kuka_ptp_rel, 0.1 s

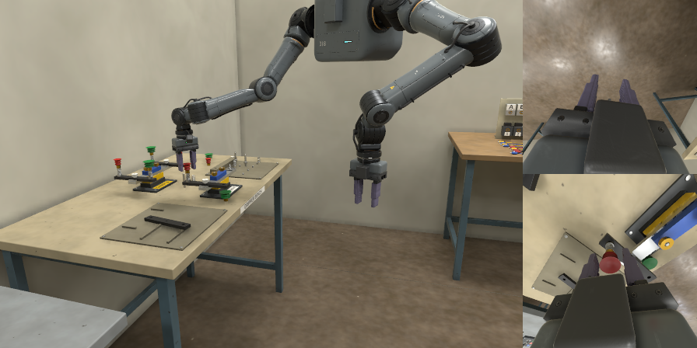R joints 35 -2 14 48 50 -78 29, 572 -343 135, 0 0 -100, -100 -2 0, 45. L joints 38 69 -80 108 -54 -27 135, 301 371 137, 0 0 -100, 30 -96 0, 41. Torso joints 704. Base. Camera 1145 1121 544, -52 -81 -28, -84 54 -3

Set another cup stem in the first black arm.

R: PTP_REL {A1 -0.49, A2 0.94, A3 -2.51, A4 2.25, A5 2.56, A6 -3.04, A7 -1.26}
